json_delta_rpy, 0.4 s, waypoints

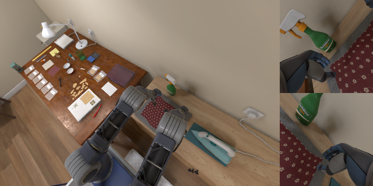R 788 -13 66, 0 0 -100, 100 -6 0, 28, tips 13 19 104, 17 60 105, 4 60 105, -11 60 103. L 793 215 65, 0 0 -100, -100 7 0, 28, tips 13 -19 105, 17 -59 105, 3 -60 105, -10 -60 103. Camera 447 -153 1091, 24 44 -87, 63 -75 -20

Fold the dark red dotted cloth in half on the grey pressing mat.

{"right": {"position": {"x": 10.9, "y": 0.1, "z": -31.2}, "rotation": {"roll": 0.0, "pitch": -0.1, "yaw": 0.0}, "thumb": {"thumb_x": 0.1, "thumb_y": 0.0, "thumb_z": 0.0}, "index": {"index_x": 0.0, "index_y": 0.1, "index_z": 0.0}, "middle": {"middle_x": 0.0, "middle_y": -0.1, "middle_z": 0.0}, "ring": {"ring_x": 0.0, "ring_y": -0.1, "ring_z": 0.0}}, "left": {"position": {"x": 11.1, "y": -0.6, "z": -31.7}, "rotation": {"roll": 0.0, "pitch": 0.0, "yaw": 0.4}, "thumb": {"thumb_x": -0.5, "thumb_y": -0.8, "thumb_z": -0.8}, "index": {"index_x": 0.0, "index_y": -0.7, "index_z": -0.1}, "middle": {"middle_x": 0.0, "middle_y": -0.1, "middle_z": 0.0}, "ring": {"ring_x": 0.0, "ring_y": 0.1, "ring_z": 0.0}}}
